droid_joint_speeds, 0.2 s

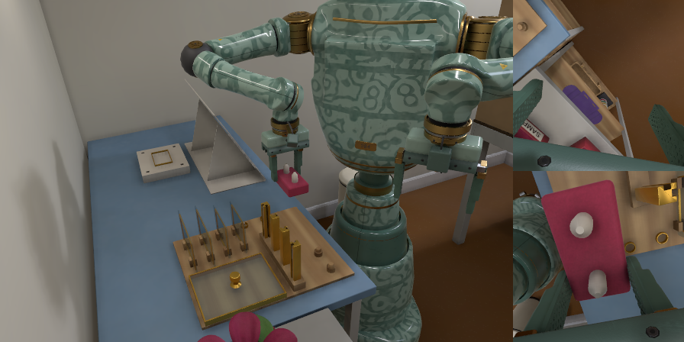R joints 90 42 -102 126 -132 96 6, 354 -151 167, 0 0 -100, 77 -64 1, 55. L joints 102 41 -95 95 130 -108 88, 499 210 275, 0 0 -100, 0 100 0, 110. Torso joints 378. Base. Camera 1160 239 685, -75 -44 -49, -48 88 -6

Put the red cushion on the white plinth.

[0.26, 0.31, 0.07, -0.09, 0.28, 0.08, -0.48, 0.57, 0.00, 0.00, 0.00, 0.00, 0.00, 0.00, 0.00, 0.00, 0.000, 0.000, 0.000, 0.00]
